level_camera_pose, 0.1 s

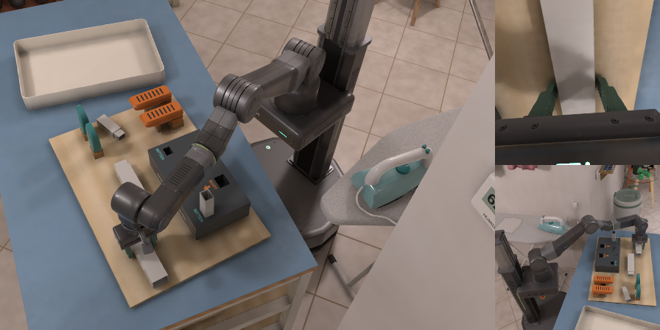R -206 1251 653, 0 100 0, -85 0 -52, 58. Base. Camera 1278, 5 80 60, 100 -6 0
R448813413500600500415500448058 B500500500

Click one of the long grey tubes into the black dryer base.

R449813413499600500415499448018
